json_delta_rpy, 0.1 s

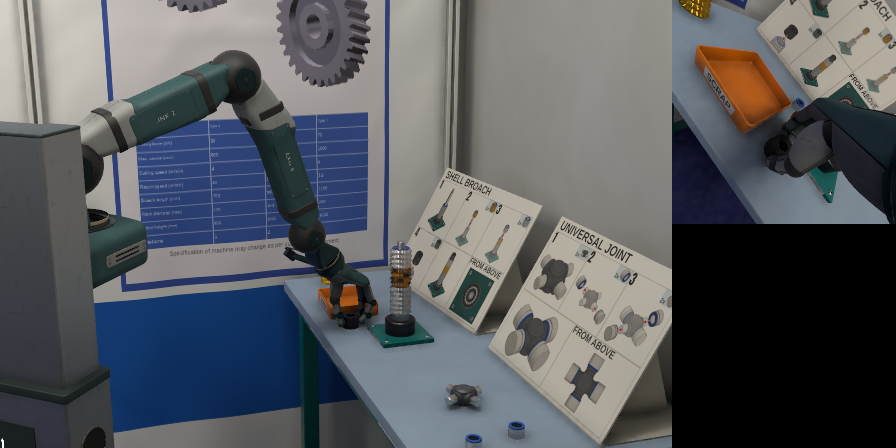R 543 -319 19, -1 -1 -100, 83 -55 0, 30, tips 15 23 124, 21 69 125, 4 67 125. Camera -1213 -1043 746, 89 38 -26, 39 -92 -1

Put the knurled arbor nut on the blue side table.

{"arm": {"position": {"x": -0.5, "y": -0.7, "z": -0.7}, "rotation": {"roll": -0.4, "pitch": -0.2, "yaw": 0.1}, "grip": 0.16, "thumb": {"thumb_x": -0.7, "thumb_y": -1.6, "thumb_z": 0.7}, "index": {"index_x": 0.4, "index_y": 1.8, "index_z": 0.7}}}
